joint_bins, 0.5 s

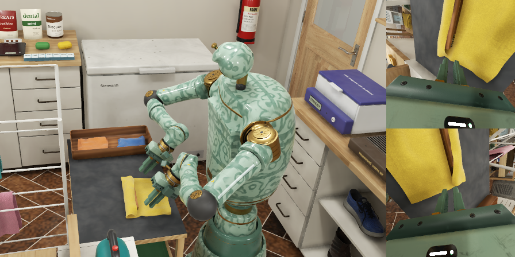R joints 69 34 -97 135 59 -121 54, 404 -102 49, 64 1 -77, 77 -6 64, 14. L joints 79 34 -104 133 60 -112 48, 422 111 51, 63 0 -78, -78 5 -63, 14. Torso joints 318. Base. Camera 712 1371 1132, -28 -82 -50, -96 28 8

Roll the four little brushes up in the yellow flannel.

140 126 146 128 193 130 124 32 142 131 139 130 184 140 115 32 128 128 128 128
